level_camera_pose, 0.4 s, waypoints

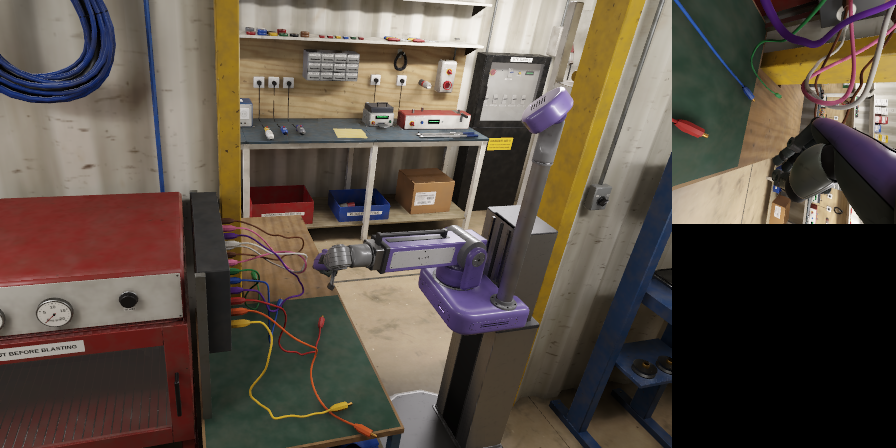R 55 942 1487, 42 71 56, -85 8 53, 2, tips 15 39 122, 23 57 122, 6 57 123, -9 31 79, -19 32 70. Base. Camera 1157, 3 45 89, 100 -8 0
R514736622542571556415508553002t500500500i500500500m500500500r500500500l500500500 B500500500

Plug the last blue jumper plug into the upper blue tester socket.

R505763627532576557413499549002l501500500
